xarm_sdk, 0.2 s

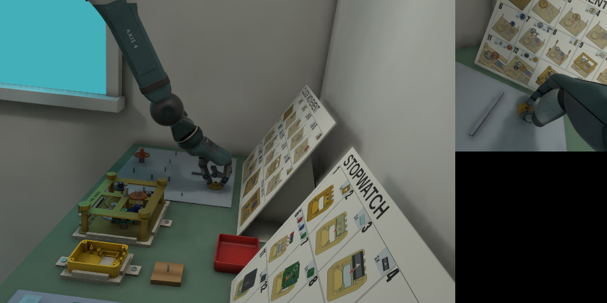R 717 -154 823, 20 25 -95, 78 -63 0, 7, tips 15 31 124, 16 63 125, 7 43 70. Base. Camera 258 -950 1230, 49 80 -33, 87 -49 10
arm.set_servo_cartesian([717.0, -154.4, 823.0, 179.9, -18.7, 51.3])
arm.set_gripper_position(61)
arm.move_thumb(15.3, 31.2, 124.3)
arm.move_index(15.8, 62.8, 125.3)
arm.move_middle(6.7, 43.4, 69.6)
base.move(0.0, 0.0, 0.0)

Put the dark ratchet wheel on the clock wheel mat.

arm.set_servo_cartesian([716.2, -154.8, 835.9, 179.9, -18.7, 51.3])
arm.set_gripper_position(63)
arm.move_thumb(15.5, 31.6, 124.3)
arm.move_index(15.7, 62.7, 125.3)
arm.move_middle(5.8, 43.4, 71.6)
base.move(0.1, 0.0, 0.0)
